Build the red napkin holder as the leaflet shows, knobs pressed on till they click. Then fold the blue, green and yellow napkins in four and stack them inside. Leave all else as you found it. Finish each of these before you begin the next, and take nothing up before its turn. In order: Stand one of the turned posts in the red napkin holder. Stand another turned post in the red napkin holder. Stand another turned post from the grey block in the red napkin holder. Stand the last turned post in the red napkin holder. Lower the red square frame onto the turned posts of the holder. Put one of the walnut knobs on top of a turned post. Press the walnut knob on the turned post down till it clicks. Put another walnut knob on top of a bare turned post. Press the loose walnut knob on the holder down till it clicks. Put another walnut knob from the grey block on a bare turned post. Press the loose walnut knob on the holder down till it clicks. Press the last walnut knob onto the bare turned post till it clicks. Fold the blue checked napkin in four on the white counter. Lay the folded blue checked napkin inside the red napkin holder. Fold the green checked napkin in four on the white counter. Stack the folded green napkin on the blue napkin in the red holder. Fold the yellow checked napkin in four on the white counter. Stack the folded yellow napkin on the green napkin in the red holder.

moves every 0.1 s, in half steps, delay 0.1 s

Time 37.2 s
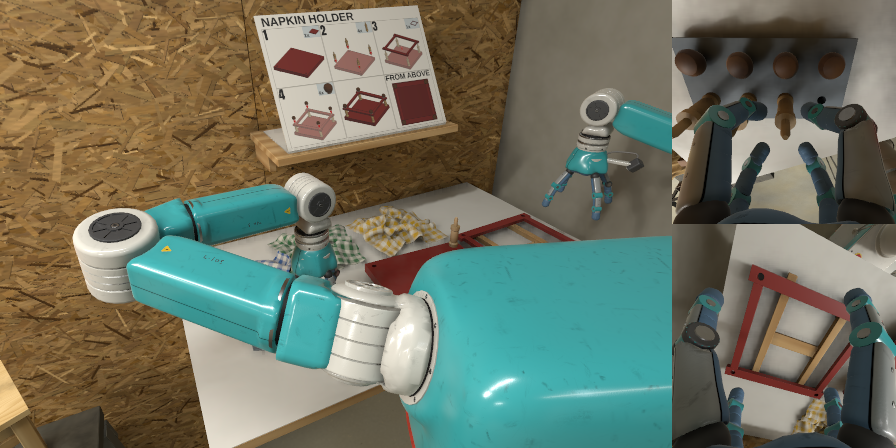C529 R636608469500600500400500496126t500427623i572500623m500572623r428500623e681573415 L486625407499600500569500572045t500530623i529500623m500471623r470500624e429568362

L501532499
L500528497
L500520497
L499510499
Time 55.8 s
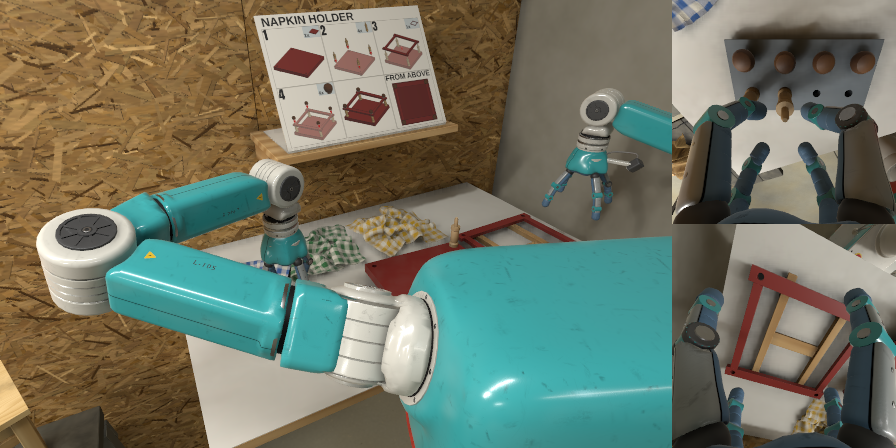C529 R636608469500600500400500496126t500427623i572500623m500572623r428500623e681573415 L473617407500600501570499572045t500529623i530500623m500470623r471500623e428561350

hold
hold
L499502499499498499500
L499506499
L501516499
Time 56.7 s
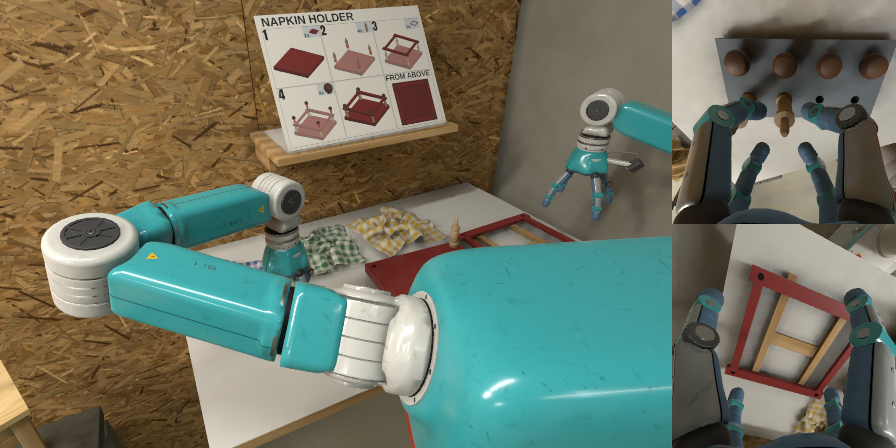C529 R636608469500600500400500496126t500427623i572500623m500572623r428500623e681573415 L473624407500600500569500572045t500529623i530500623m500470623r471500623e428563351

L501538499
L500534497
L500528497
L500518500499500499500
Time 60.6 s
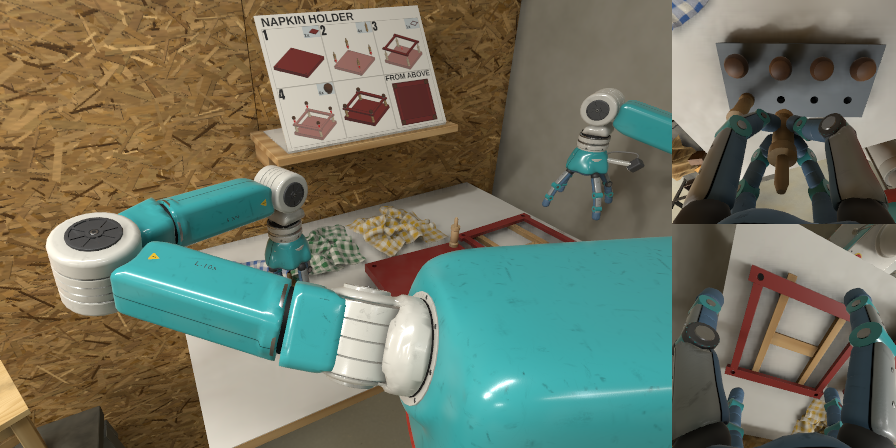C529 R636608469500600500400500496126t500427623i572500623m500572623r428500623e681573415 L476618410500600500569500572014t500513622i513500622m500485622r486500622e428565356

L549482556
L556490563501500501500
L558494564
L559496563
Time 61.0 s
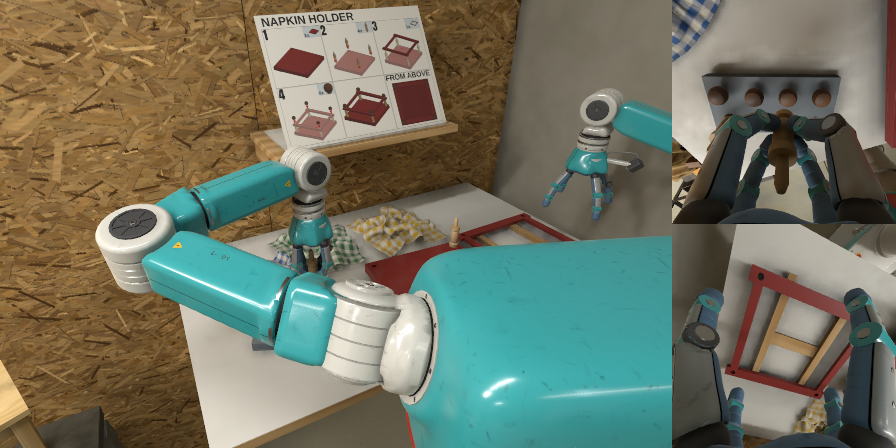C529 R636608469500600500400500496126t500427623i572500623m500572623r428500623e681573415 L487615424500600500569500572014t500513622i513500622m500485622r486500622e434572376

L561498561
L562502560t500467470
L562506560
L563506558
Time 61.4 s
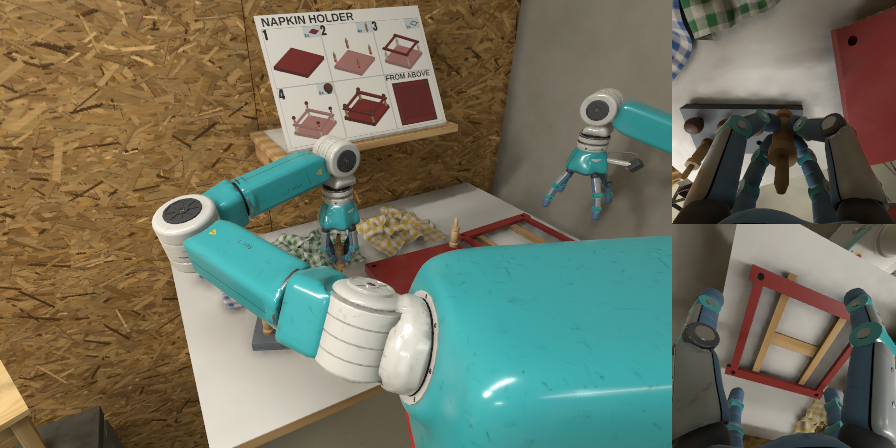C529 R636608469500600500400500496126t500427623i572500623m500572623r428500623e681573415 L499616436500600500569500572014t500513622i513500622m500485622r486500622e442576389

L562506557
L559506554
L553506549
L538504535
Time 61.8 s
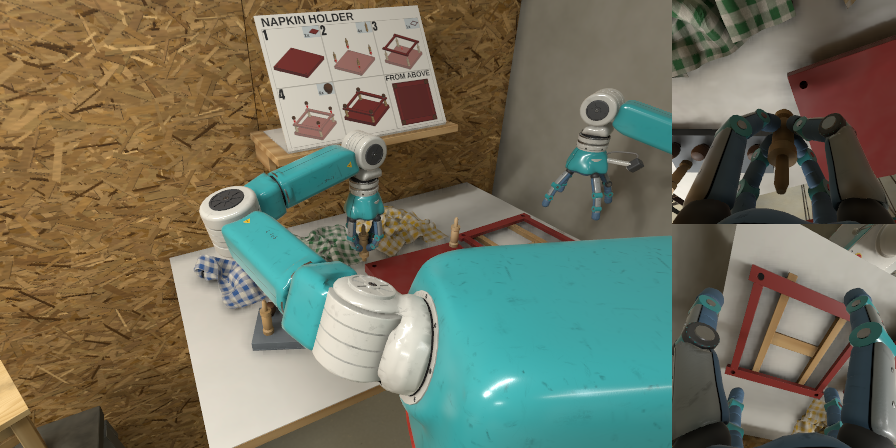C529 R636608469500600500400500496126t500427623i572500623m500572623r428500623e681573415 L512618448500600500569500572014t500513622i513500622m500485622r486500622e455579403

L524502522
L512498508
hold
hold
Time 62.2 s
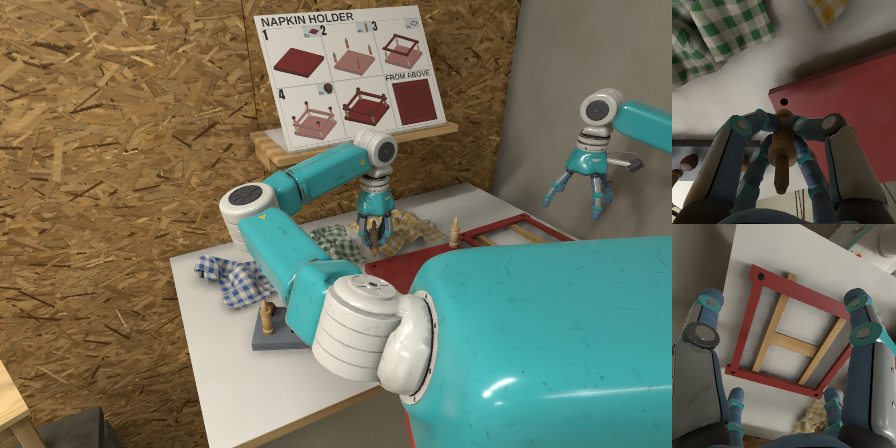C529 R636608469500600500400500496126t500427623i572500623m500572623r428500623e681573415 L517619453500600500569500572014t500513622i513500622m500485622r486500622e462579408

hold
hold
L499500499
L499504499
L499508499
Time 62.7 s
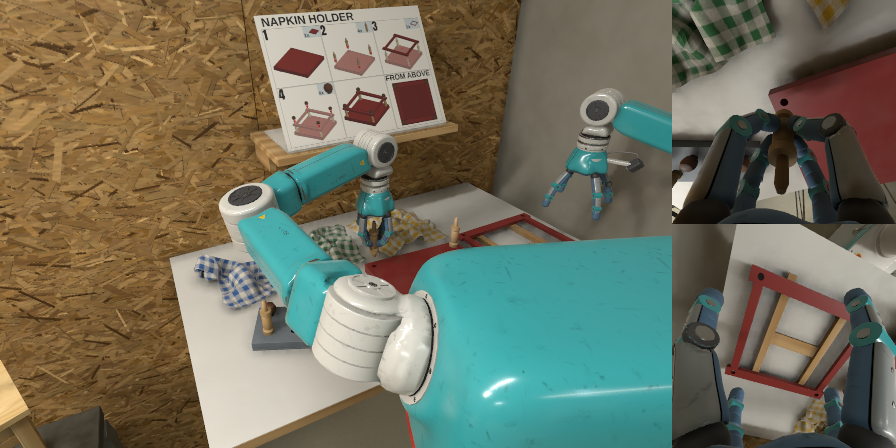C529 R636608469500600500400500496126t500427623i572500623m500572623r428500623e681573415 L517619453500600500569500572014t500513622i513500622m500485622r486500622e461580408

L501512499
L501514499
L500514497500500503500
L500510497
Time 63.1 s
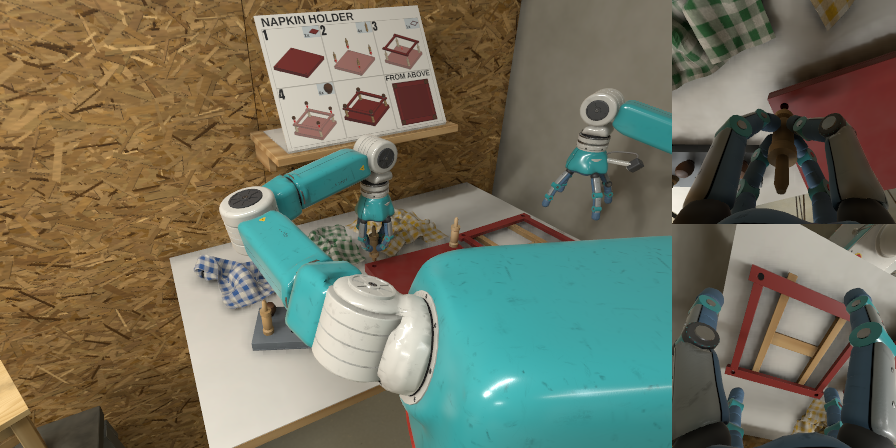C529 R636608469500600500400500496126t500427623i572500623m500572623r428500623e681573415 L517622453500600500569500572014t500513622i513500622m500485622r486500622e461581408

L500506497
hold
Lt500467471i457500450m499544449
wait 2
L501498499
L501502499
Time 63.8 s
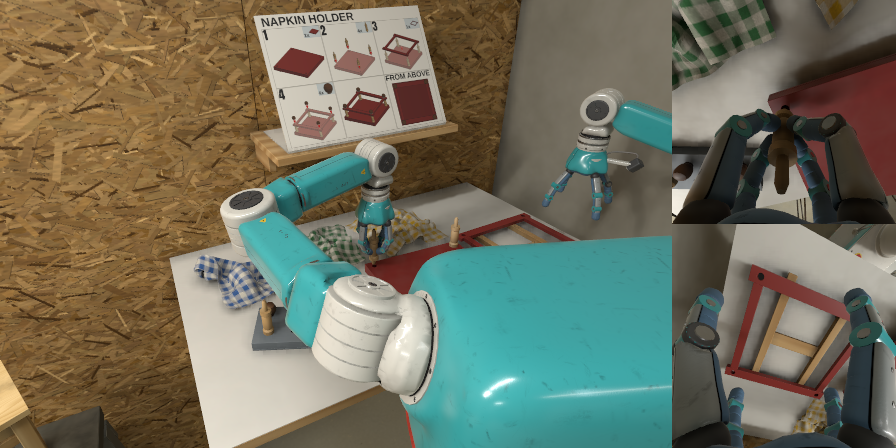C529 R636608469500600500400500496126t500427623i572500623m500572623r428500623e681573415 L517624453499600500569501572014t500513622i513500622m500485622r486500622e462582408

L501504499
L500506497
L500506497
L500504497
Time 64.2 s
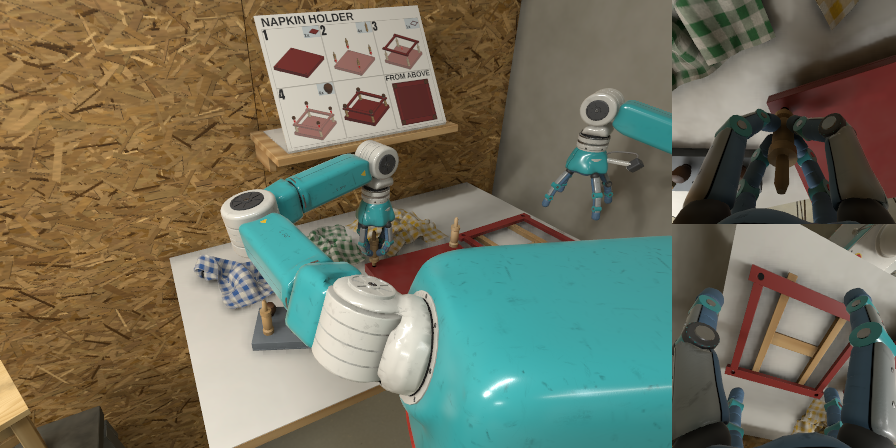C529 R636608469500600500400500496126t500427623i572500623m500572623r428500623e681573415 L517625453499600500569501572014t500513622i513500622m500485622r486500622e462582408

L501504499
L500504497
L500508497
L500498500
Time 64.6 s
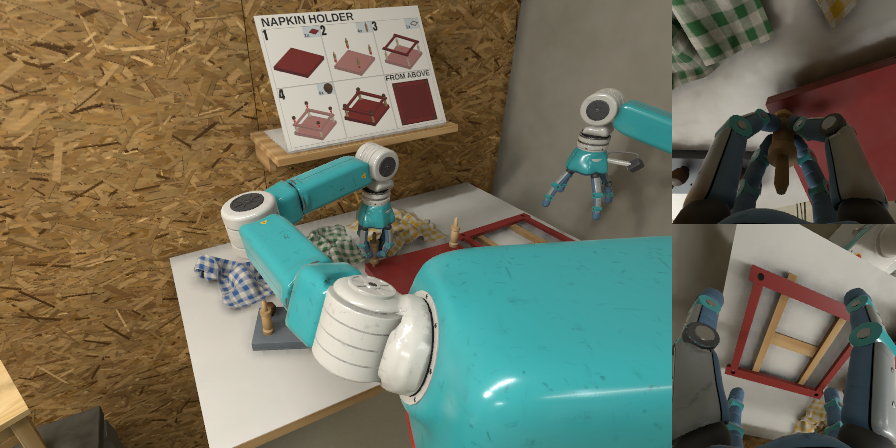C529 R636608469500600500400500496126t500427623i572500623m500572623r428500623e681573415 L517626453499600501569500572014t500513622i513500622m500485622r486500622e461583408

L499498499
hold
L500498497
hold
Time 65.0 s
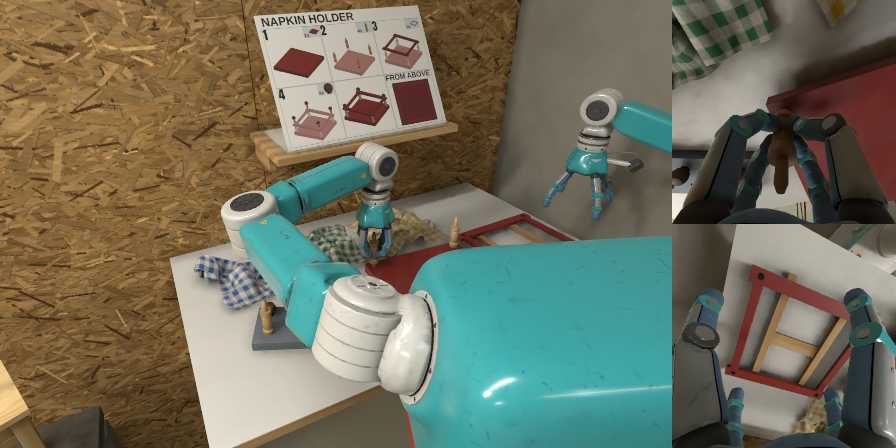C529 R636608469500600500400500496126t500427623i572500623m500572623r428500623e681573415 L517626453499600500569501572014t500513622i513500622m500485622r486500622e462583408

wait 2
L500502497
L500508497
L499514499
L499518499
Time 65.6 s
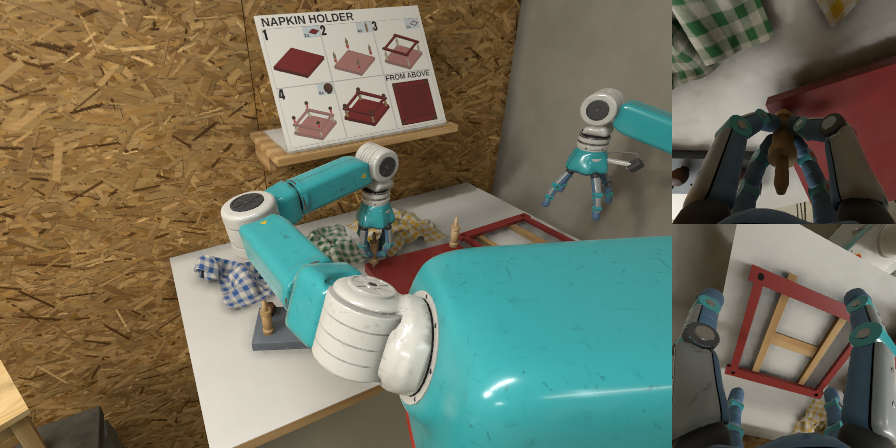C529 R636608469500600500400500496126t500427623i572500623m500572623r428500623e681573415 L517626453499600501569500572014t500513622i513500622m500485622r486500622e461583408

L499520499499500499500
L500520497t499467472m499544449
L500522497
L499522499t499467472m499544450
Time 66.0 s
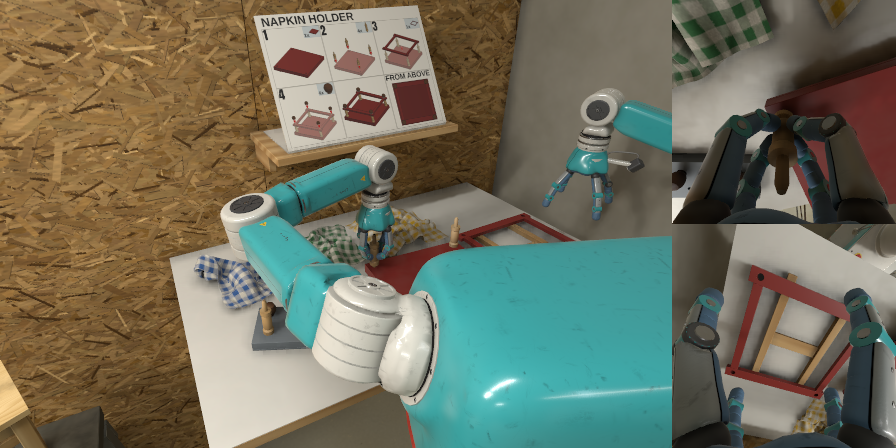C529 R636608469500600500400500496126t500427623i572500623m500572623r428500623e681573415 L517628453499600501569500572014t500513622i513500622m500486622r486500622e461584407

L499522499
L498520496t499467472m499544450
L498522496t499467472m499544450
L499522499t499467472m499544450
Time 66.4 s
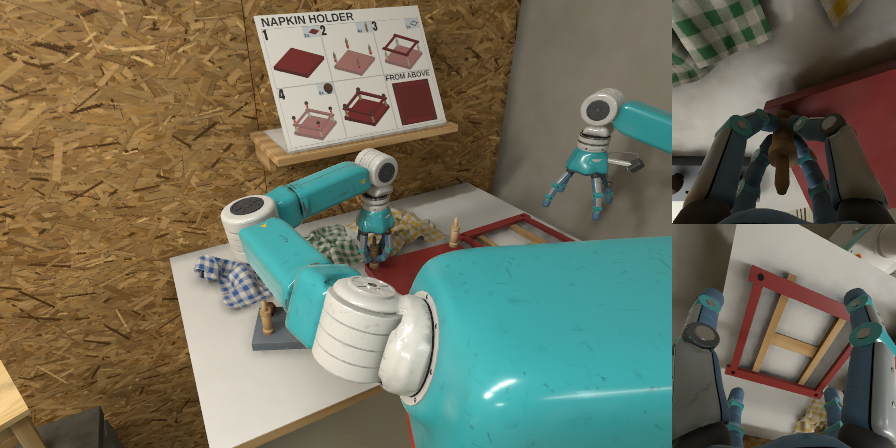C529 R636608469500600500400500496126t500427623i572500623m500572623r428500623e681573415 L517629453499600501569500572014t500513622i513500622m500486622r486500622e461585407

L497524497t500466469m500544451
L498526496
L498528496
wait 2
L497530497
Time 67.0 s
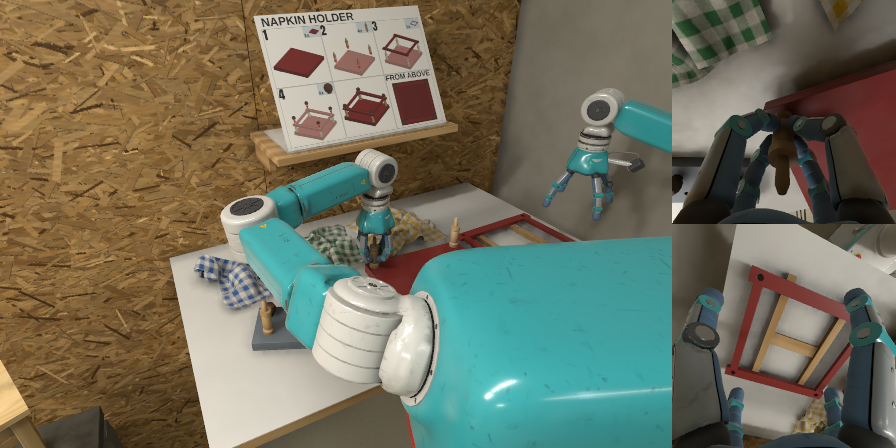C529 R636608468500600500400500496126t500427623i572500623m500572623r428500623e681573415 L517629453500600502569499572013t500512621i513500622m500485622r486500621e461585407

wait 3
L498524496
L498520496
L497514497
L497510497
L498508496
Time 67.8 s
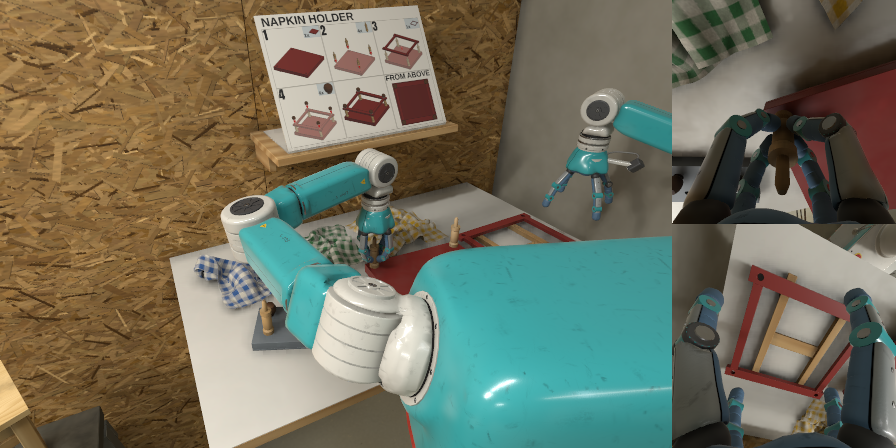C529 R636608469500600500400500496126t500427623i572500623m500572623r428500623e681573415 L517629453499600501569500572013t500513621i513500622m500486622r486500621e461585407

L498506496
hold
hold
L497504497
L497500497
L498498496
L498494496
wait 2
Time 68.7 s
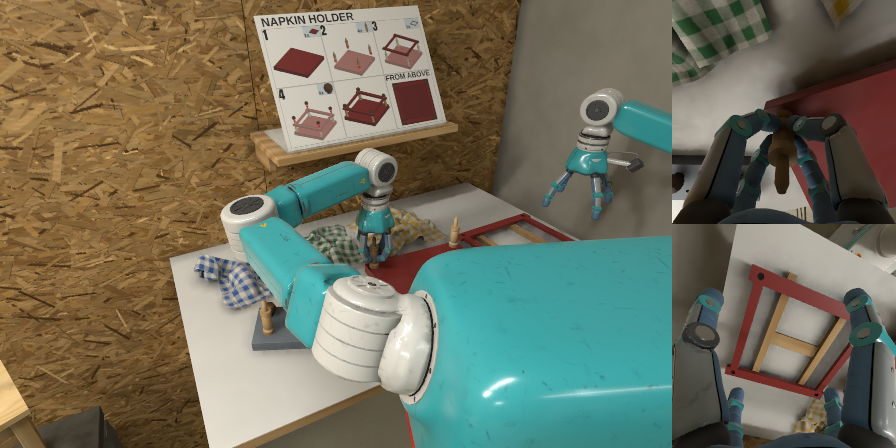C529 R636608469500600500400500496126t500427623i572500623m500572623r428500623e681573415 L517629453499600500569500572014t500513622i513500622m500486622r486500622e461584407

L500494500
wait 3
Lt500480487i471500480m500529480r528500480
Lt500499500i499500500m500501500r501500500
Lt500502500i501500500m500499500r499500500
Lt500502500i502500500m500498500r498500500
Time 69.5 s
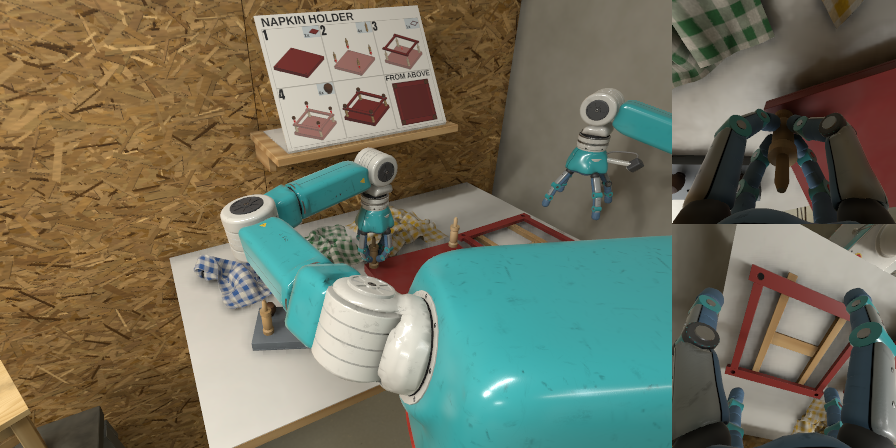C529 R636608469500600500400500496126t500427623i572500623m500572623r428500623e681573415 L517629453499600500569500572015t500513622i514500623m500485623r485500622e461584407

Lt500503499i502500499m500498499r498500499
Lt500508500i508500500m500493500r493500500
Lt500514500i515500499m500486499r486500500
Lt500511501i512500500m500489500r488500501
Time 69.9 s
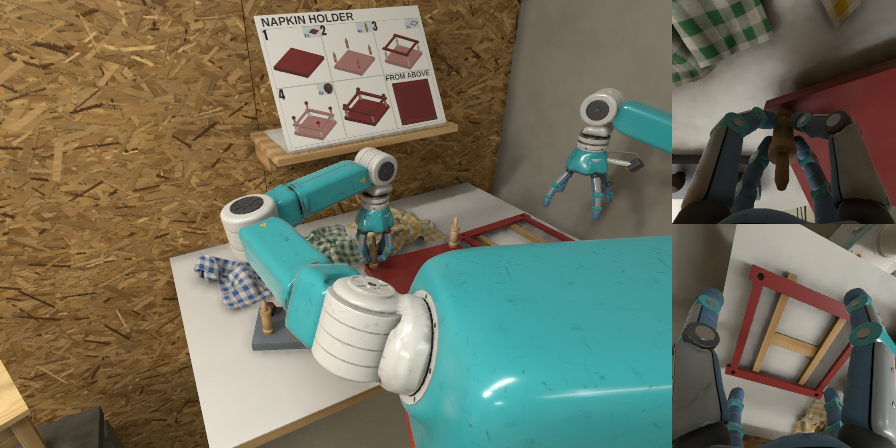C529 R636608469500600500400500496126t500427623i572500623m500572623r428500623e681573415 L517629453499600500569500572023t500518622i518500623m500481623r482500622e461584407

Lt500507501
Lm500497501
hold
hold
L500492497
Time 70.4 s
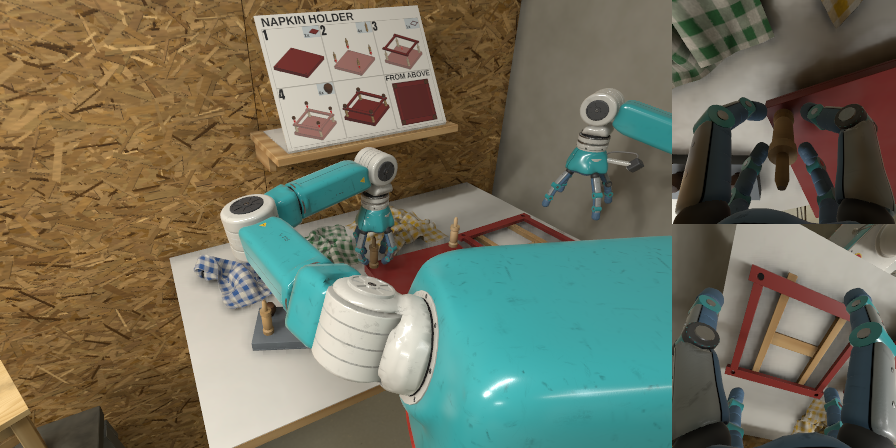C529 R636608469500600500400500496126t500427623i572500623m500572623r428500623e681573415 L517629453499600500569500572045t500529623i529500623m500470623r471500623e461584407

L500482497
L501466499
L501454499
L500444500
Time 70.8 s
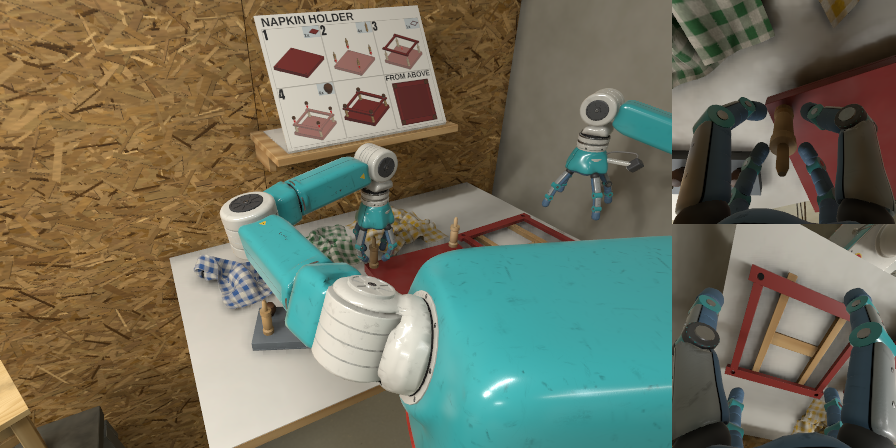C529 R636608469500600500400500496126t500427623i572500623m500572623r428500623e681573415 L517624453499600500569500572046t500529623i530500623m500470623r471500623e462581408

L499438499e504458501
L493440493e493450493
L484448485
L471462473
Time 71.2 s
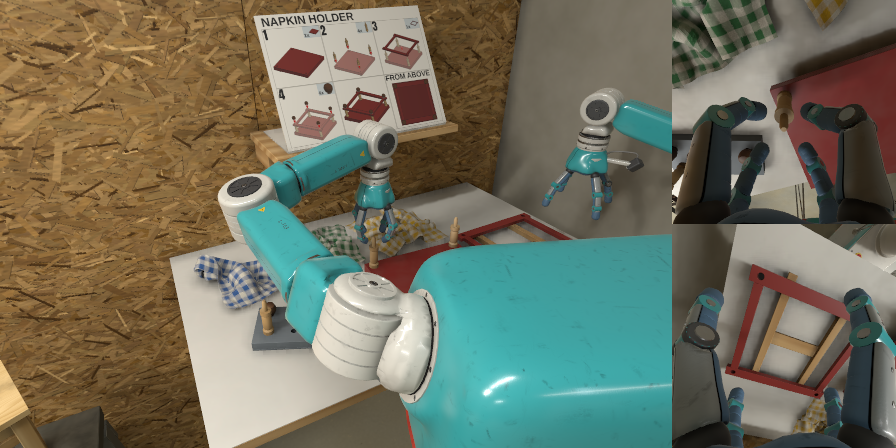C529 R636609469500600500400500496126t500427623i572500623m500572623r428500623e681574415 L516612452499600500569500572046t500529623i530500623m500470623r470500623e460572406

L457474464
L444490451
L437498447
L434500445
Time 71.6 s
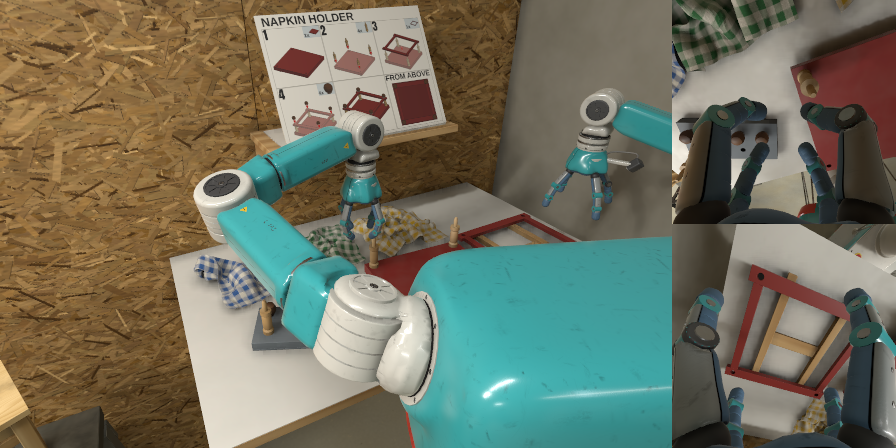C529 R636608469500600500400500496126t500427623i572500623m500572623r428500623e681573415 L508608445499600500569500572046t500529623i530500623m500470623r470500623e453571400

L433502443
L433502443
L433502443499500499500
L433502443
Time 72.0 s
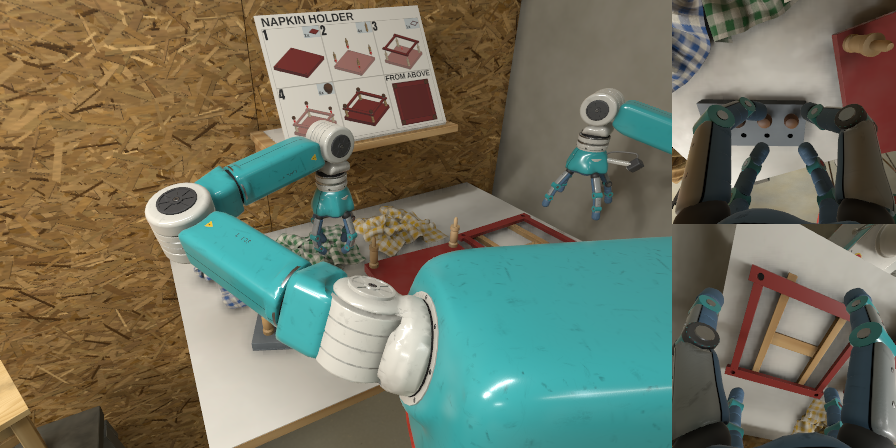C529 R636608469500600500400500496126t500427623i572500623m500572623r428500623e681573415 L493609433499600501569500572046t500529623i530500623m500470623r470500623e440570386

L434500442
L434500442
L434502445
L436502446
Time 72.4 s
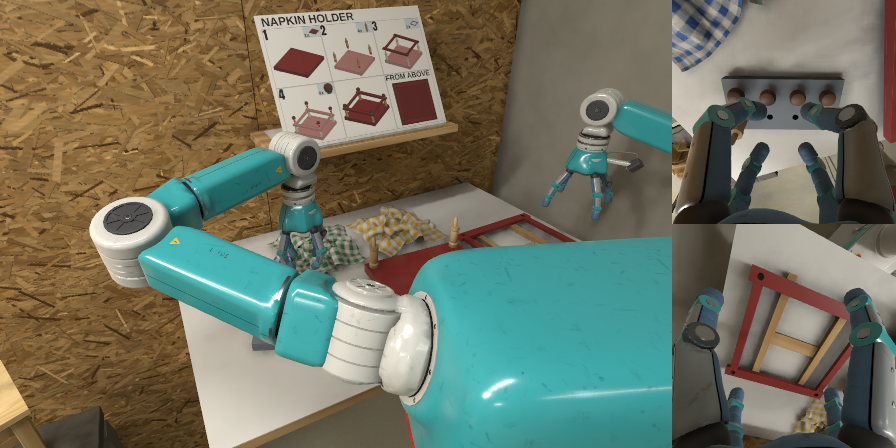C529 R636608469500600500400500496126t500427623i572500623m500572623r428500623e680573415 L476610419500600500569500572046t500529623i530500623m500470623r470500623e430565361

L437504447
L447510454
L459516465
L475520477
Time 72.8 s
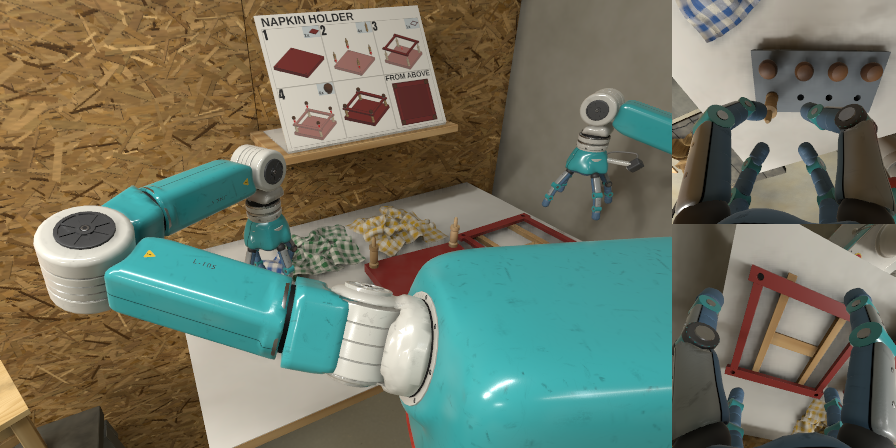C529 R636608469500600500400500496126t500427623i572500623m500572623r428500623e680573415 L465612410500600500569500572046t500529623i530500623m500470623r470500623e429559347

L487522488
L496516496
L499510499
L501504499
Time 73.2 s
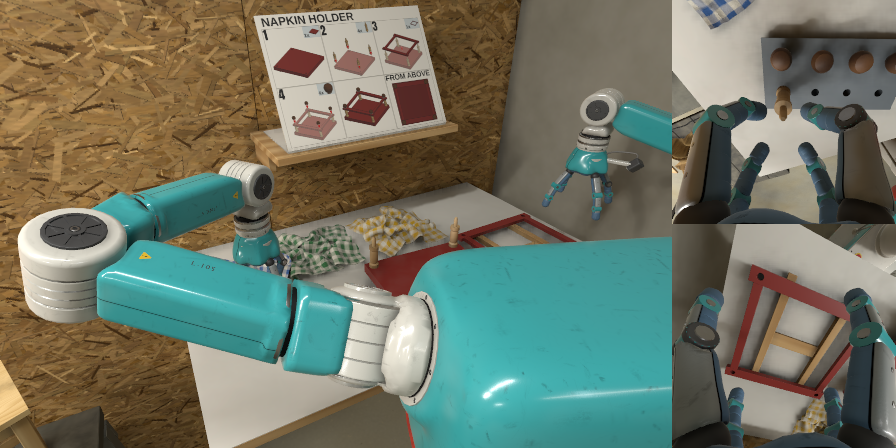C529 R636608469500600500400500496126t500427623i572500623m500572623r428500623e681573415 L461617407500600500569500572046t500529623i530500623m500470623r470500623e429557342

hold
hold
hold
L499502499
L499508499
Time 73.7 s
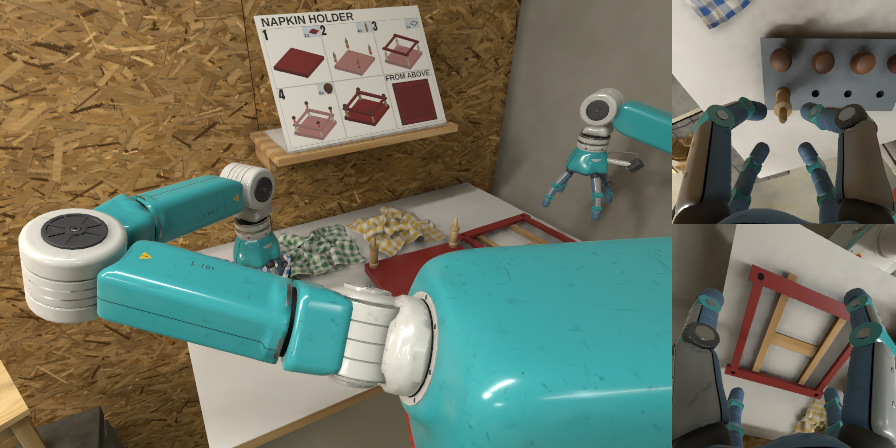C529 R636608469500600500400500496126t500427623i572500623m500572623r428500623e681573415 L461617407500600500569500572046t500529623i530500623m500470623r470500623e429557342

L499516499
L501522499
L501530499
L500536500
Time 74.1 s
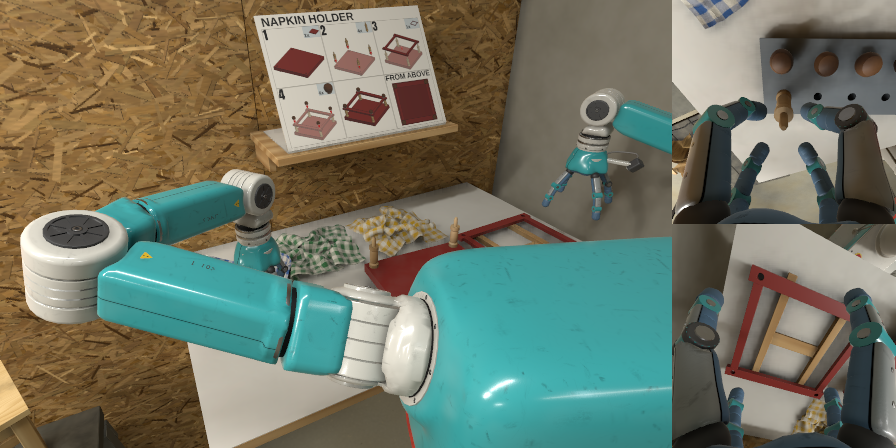C529 R636608469500600500400500496126t500427623i572500623m500572623r428500623e681573415 L461621407500600500569500572046t500529623i530500623m500470623r470500623e429558343

L499540499
L500540497
L500534497
L501526499
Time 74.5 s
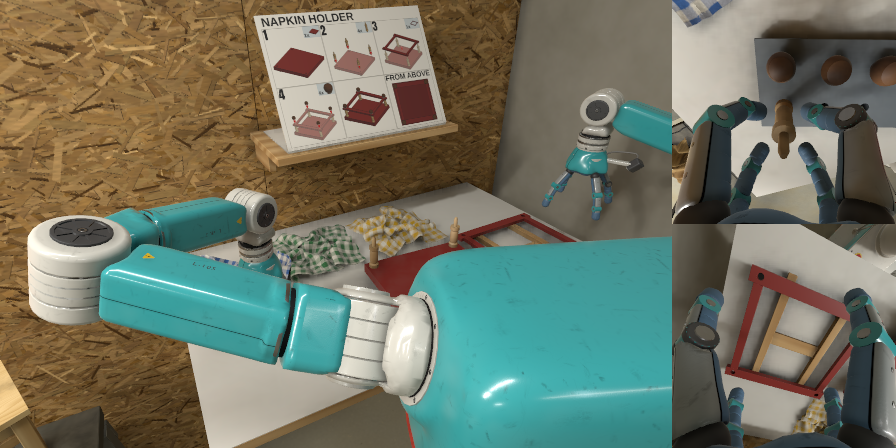C529 R636608469500600500400500496126t500427623i572500623m500572623r428500623e681573415 L461631407500600500569500572046t500529623i530500623m500470623r470500623e428561345

L500518497
L499510499
hold
hold
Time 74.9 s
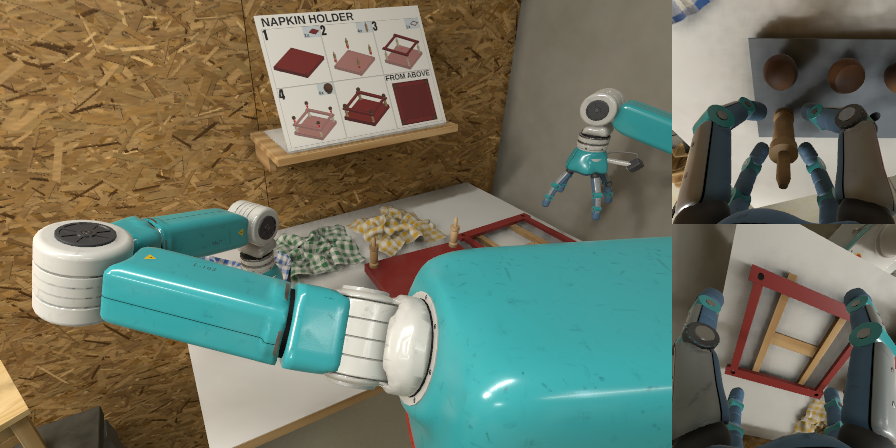C529 R636608469500600500400500496126t500427623i572500623m500572623r428500623e681573415 L461635407500600500569500572046t500529623i530500623m500470623r470500623e428562346

hold
Lt500495500i496500500m500505500r505500500
hold
Lt500495500i496500500m500506500
Lt500495500i496500500m500506500r505500500
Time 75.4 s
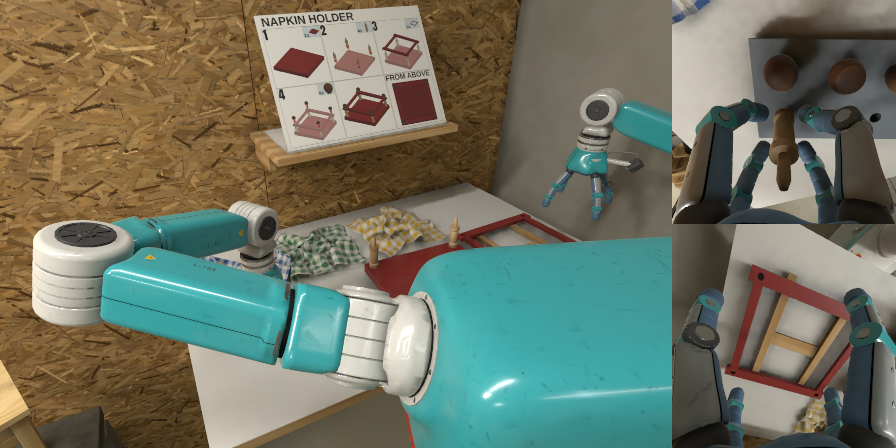C529 R636608469500600500400500496126t500427623i572500623m500572623r428500623e681573415 L461635407500600500569500572037t500525623i526500623m500474623r474500623e428562346

Lt500495500i496500500m500506500r505500500
Lt500495500i496500500m500506500r505500500
Lt500495500i496500500m500506500r505500500
Lt500495500i496500500m500506500r505500500
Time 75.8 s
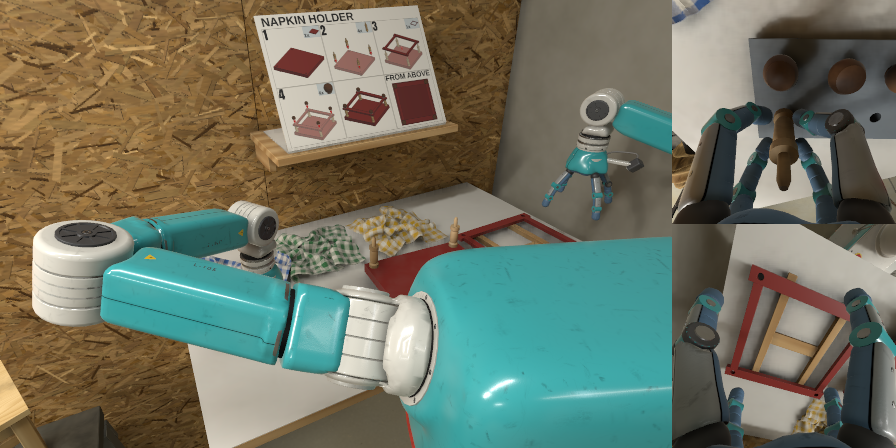C529 R636608469500600500400500496126t500427623i572500623m500572623r428500623e681573415 L461635407500600500569500572026t500520623i523500623m500480624r479500623e428562346

Lt500495500i496500500m500506500r505500500
Lt500495500i496500500m500506499r505500500
Lt500499500i496500500m500501499r505500500
Lt500500499i496500500r505500500
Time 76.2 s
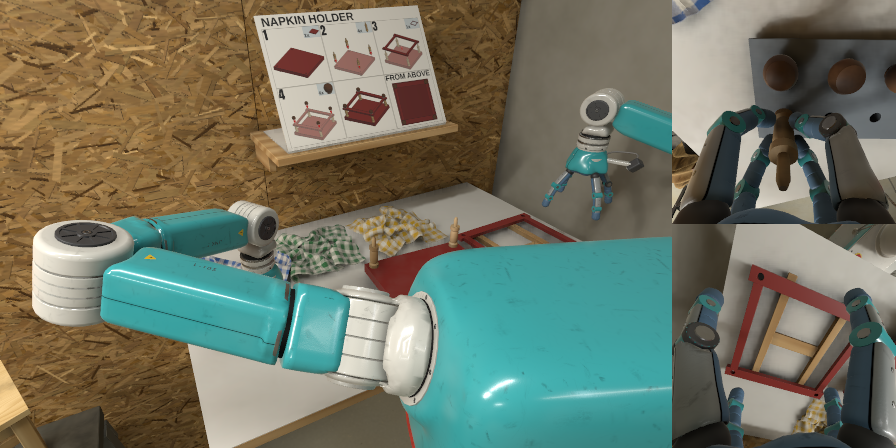C529 R636608469500600500400500496126t500427623i572500623m500572623r428500623e681573415 L461635407500600500569500572018t500516624i519500623m500484624r484500623e428562346

Li495500500r500500499
Lt500498499i499500500m500502499r502500499
Lt500483491i479500487m500523487r523500486
Lt500471480i463500469m500539468r539500467
Lt500472479i463500468m500538467r539500466
